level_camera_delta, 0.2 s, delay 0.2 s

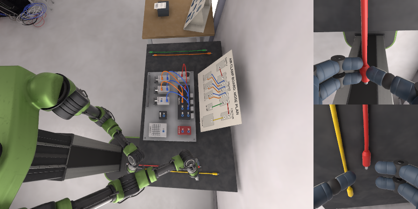R 144 1155 -44, 34 94 7, -6 -5 100, 25, tips 0 -21 130, 12 20 131, -12 20 130. L -317 1170 -25, -33 94 11, -19 5 -98, 4, tips 0 9 128, 12 -12 130, -12 -12 132. Base. Camera 2014, -11 94 33, 99 11 0

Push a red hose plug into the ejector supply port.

R499508502500500500501t500499500i500500500m500500500 L500500500500500500496t500492496i500507496m500510494 B500500500
